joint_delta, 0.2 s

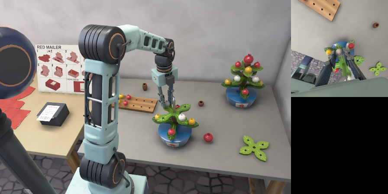R joints 10 17 -8 107 2 56 -58, 461 -128 191, 0 -1 -100, 64 -77 1, 27. Torso joints 287. Base. Camera -312 -261 890, 73 22 -64, 20 -97 -10

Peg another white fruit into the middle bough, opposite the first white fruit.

R500500501500502499499492 B500500500
